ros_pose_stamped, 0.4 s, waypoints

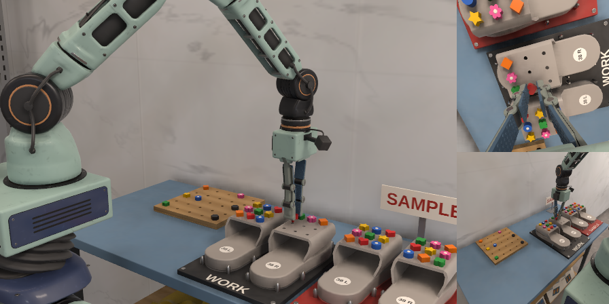R 454 -291 121, -1 0 -100, -100 -1 1, 18. Base. Camera -497 -849 536, 76 60 -25, 61 -79 -1
pose: {position: {x: 0.4537, y: -0.2906, z: 0.1213}, orientation: {x: 0.710, y: -0.704, z: -0.002, w: 0.004}}
gripper: {position: 0.0178}
base: {forward: 0.0000, left: 0.0000, turn_left: 0.000}

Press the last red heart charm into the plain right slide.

pose: {position: {x: 0.4527, y: -0.2903, z: 0.1047}, orientation: {x: 0.710, y: -0.705, z: -0.001, w: 0.004}}
gripper: {position: 0.0084}
base: {forward: 0.0001, left: 0.0000, turn_left: 0.000}
